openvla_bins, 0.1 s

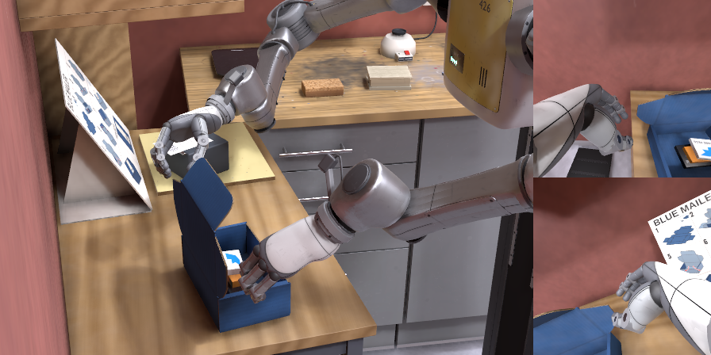R -168 -22 1601, -6 85 -52, -100 -2 7, 32, tips 15 28 134, 25 76 136, 6 75 135, -11 76 131. L -1 150 1298, -26 53 81, 82 -31 47, 33, tips 14 -26 135, 25 -75 136, 7 -76 135, -12 -76 131. Base. Camera 911, -1 -88 -47

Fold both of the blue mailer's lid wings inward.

128 128 128 128 127 128 81 128 127 129 128 128 128 128 129 128 128 128 128 125 127 128 137 119 134 82 128 128 128 128 128 128 128 128 128 128 128 128 128 128 128
